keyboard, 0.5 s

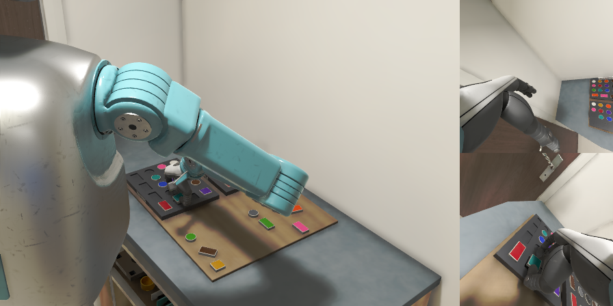R -111 798 1106, 4 100 8, -57 -5 82, 12, tips 18 28 107, 17 64 108, 7 45 63. L -315 231 1178, 0 100 0, -10 0 -99, 96, tips 15 12 123, 21 -106 124, 4 -106 125. Base. Camera 830, 1 51 86, 100 -3 0

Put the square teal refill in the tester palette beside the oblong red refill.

R> d1 f6 w2 k1 q2 j3 x12
